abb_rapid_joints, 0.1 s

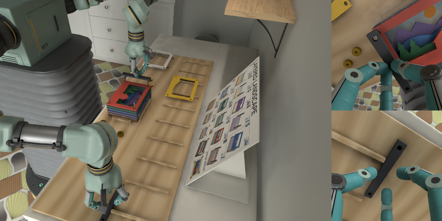R joints 93 56 -103 76 -115 95 -7, 539 -442 864, 0 0 -100, -100 3 0, 33, tips 0 -25 147, 22 12 146, -21 12 146. L joints 101 24 -97 111 -114 102 -36, 436 66 948, 0 1 -100, 0 -100 -1, 3, tips 0 16 146, 5 -3 146, -5 -3 146. Torso joints 325. Base. Camera 770 -735 1499, -19 73 -66, 96 28 3
T_ROB_R: MoveAbsJ [92.5,56.2,-103.3,76.4,-114.8,95.2,-7.2], vmax, fine, tool0;
T_ROB_R: g_MoveTo 33.5;
T_ROB_R: Set_thumb [0.0,-25.1,146.7];
T_ROB_R: Set_index [21.6,12.5,146.4];
T_ROB_R: Set_middle [-21.0,12.1,146.5];
T_ROB_L: MoveAbsJ [100.6,24.4,-96.8,111.1,-113.9,102.1,-36.1], vmax, fine, tool0;
T_ROB_L: g_MoveTo 2.5;
T_ROB_L: Set_thumb [0.0,16.0,146.3];
T_ROB_L: Set_index [5.2,-3.4,146.1];
T_ROB_L: Set_middle [-4.6,-3.3,146.3];
Set_torso [324.8];
Set_base [0.0,0.0,0.0];

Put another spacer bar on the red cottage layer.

T_ROB_R: MoveAbsJ [91.9,56.2,-103.2,76.4,-114.8,94.6,-7.0], vmax, fine, tool0;
T_ROB_R: g_MoveTo 33.9;
T_ROB_R: Set_thumb [0.0,-25.0,146.7];
T_ROB_R: Set_index [22.1,12.3,146.7];
T_ROB_R: Set_middle [-21.7,12.4,146.6];
T_ROB_L: MoveAbsJ [100.5,24.4,-96.8,111.2,-114.0,102.0,-35.9], vmax, fine, tool0;
T_ROB_L: g_MoveTo 28.3;
T_ROB_L: Set_thumb [0.0,-8.5,131.3];
T_ROB_L: Set_index [-24.1,13.7,119.6];
T_ROB_L: Set_middle [24.9,14.3,118.8];
